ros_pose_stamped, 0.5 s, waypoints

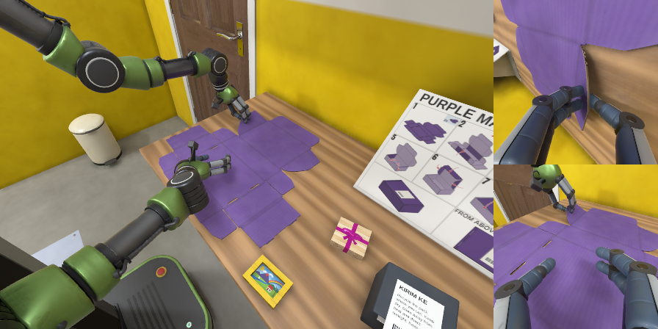R 481 19 877, 83 38 -41, 48 -86 16, 59, tips 0 -39 145, 12 38 146, -12 38 146. L 708 148 859, 28 -62 -73, 1 76 -65, 0, tips 0 21 144, 12 4 144, -12 5 144. Base. Camera 247 -448 1371, 42 56 -71, 78 -63 -3
right_pose: {position: {x: 0.4813, y: 0.0193, z: 0.8767}, orientation: {x: -0.802, y: -0.252, z: -0.537, w: 0.068}}
right_gripper: {position: 0.0595}
right_thumb: {thumb_x: 0.0000, thumb_y: -0.0390, thumb_z: 0.1454}
right_index: {index_x: 0.0115, index_y: 0.0376, index_z: 0.1464}
right_middle: {middle_x: -0.0115, middle_y: 0.0376, middle_z: 0.1464}
left_pose: {position: {x: 0.7079, y: 0.1482, z: 0.8586}, orientation: {x: -0.046, y: 0.929, z: -0.342, w: 0.132}}
left_gripper: {position: 0.0000}
left_thumb: {thumb_x: 0.0000, thumb_y: 0.0206, thumb_z: 0.1439}
left_index: {index_x: 0.0115, index_y: 0.0037, index_z: 0.1445}
left_middle: {middle_x: -0.0115, middle_y: 0.0051, middle_z: 0.1444}
base: {forward: 0.0000, left: 0.0000, turn_left: 0.000}

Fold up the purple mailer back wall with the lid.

right_pose: {position: {x: 0.4253, y: 0.0156, z: 0.8343}, orientation: {x: -0.797, y: -0.254, z: -0.543, w: 0.073}}
right_gripper: {position: 0.0607}
right_thumb: {thumb_x: 0.0000, thumb_y: -0.0389, thumb_z: 0.1455}
right_index: {index_x: 0.0115, index_y: 0.0380, index_z: 0.1464}
right_middle: {middle_x: -0.0115, middle_y: 0.0380, middle_z: 0.1464}
left_pose: {position: {x: 0.7088, y: 0.1479, z: 0.8578}, orientation: {x: -0.046, y: 0.930, z: -0.341, w: 0.132}}
left_thumb: {thumb_x: 0.0000, thumb_y: 0.0113, thumb_z: 0.1407}
left_index: {index_x: 0.0115, index_y: 0.0105, index_z: 0.1412}
left_middle: {middle_x: -0.0115, middle_y: 0.0082, middle_z: 0.1422}
base: {forward: -0.0001, left: -0.0001, turn_left: -0.001}
